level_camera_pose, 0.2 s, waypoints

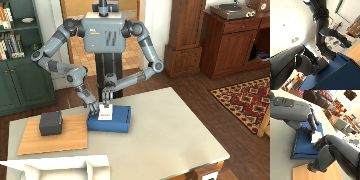R -256 934 1118, -11 99 5, 83 12 -55, 55, tips 17 11 124, 27 82 124, 6 82 124, -16 83 121. L -161 920 1135, 4 63 -77, 4 77 63, 0, tips 16 -40 122, 24 -53 124, 6 -53 125, -14 -42 57. Base. Camera 1829, 1 58 81, 100 -1 0
R436733530489599505583512445055t500500500i500500500m500500500r500500500 L460730534504563423504577563000t500500500i500500500m500500500r500500500 B500500500

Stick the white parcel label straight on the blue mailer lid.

R436735530488599506583513446056i500503500m500501501 L459730533504566425504575566000t501493498i500504499m500503499 B500500499
